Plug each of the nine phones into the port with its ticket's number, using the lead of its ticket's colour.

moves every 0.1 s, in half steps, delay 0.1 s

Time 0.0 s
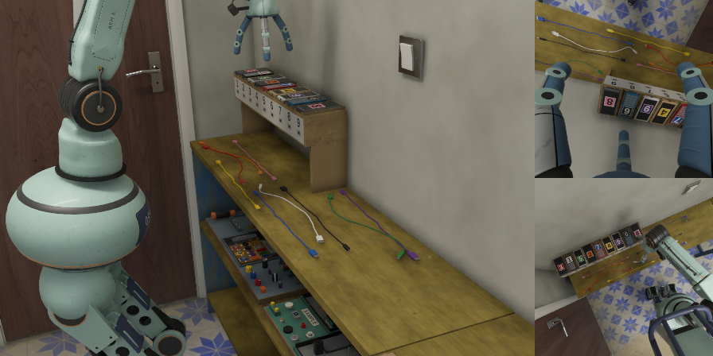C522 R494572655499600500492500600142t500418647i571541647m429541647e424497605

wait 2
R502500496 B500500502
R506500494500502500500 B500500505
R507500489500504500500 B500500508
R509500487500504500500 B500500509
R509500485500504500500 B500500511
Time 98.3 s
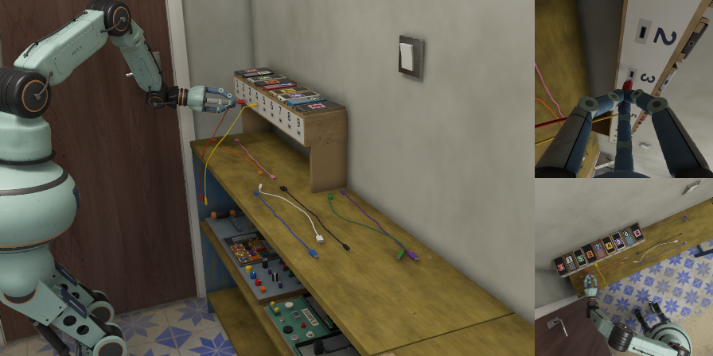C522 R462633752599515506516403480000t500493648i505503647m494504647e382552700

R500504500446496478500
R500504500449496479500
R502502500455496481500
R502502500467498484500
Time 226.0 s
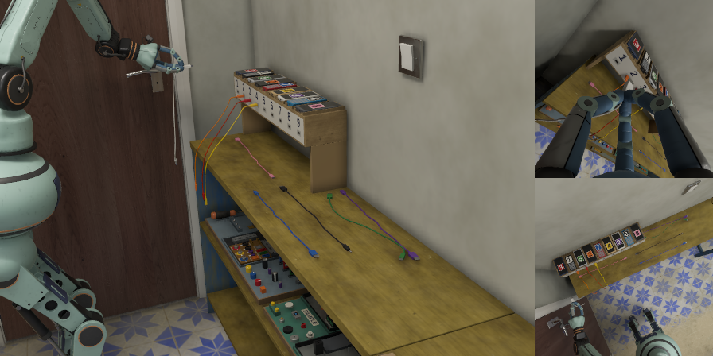C522 R420608773587541527544459420000t500493647i506503645m493506647e350518702

R549568521
R555558520
R559550520
R558544522
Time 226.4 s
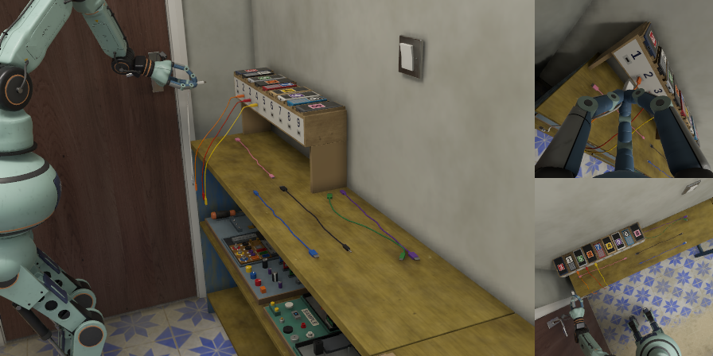C522 R431622777587541526544459420000t500493647i506503645m493506647e358530709

R553536521
R551530519
R547524517
R539516515
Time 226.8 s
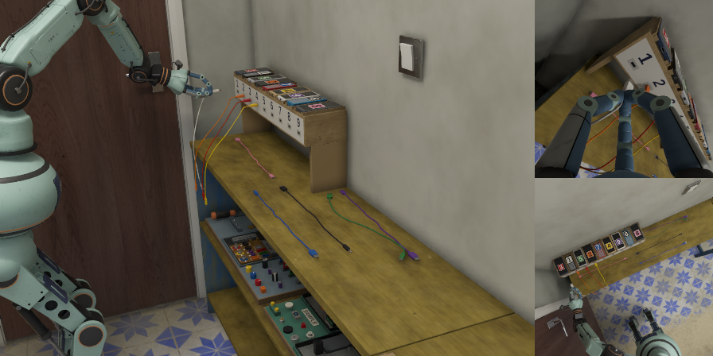C522 R443630782587542527544459420000t500493647i506503645m493506647e364539712

R533512512
R525506510
R518504507
R512502505
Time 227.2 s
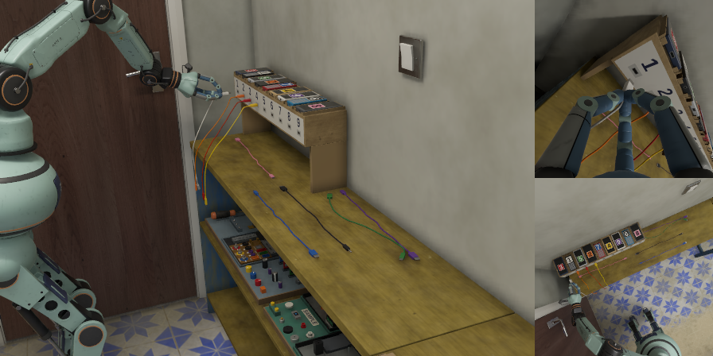C522 R449632784587541527544459420000t500493647i506503645m493506647e367543713

R508502503
hold
hold
hold
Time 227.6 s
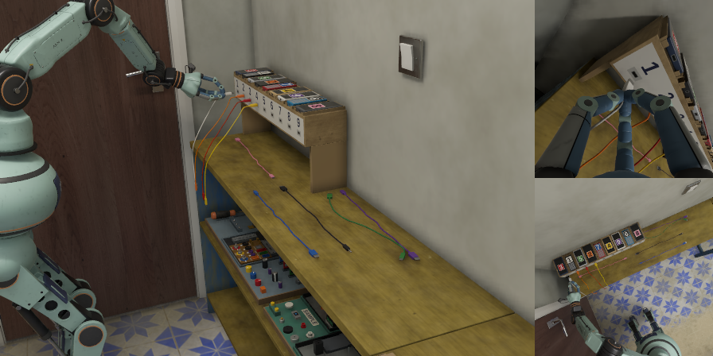C522 R451633785587541527544459420000t500493647i506503645m493506647e367544713

hold
hold
hold
hold
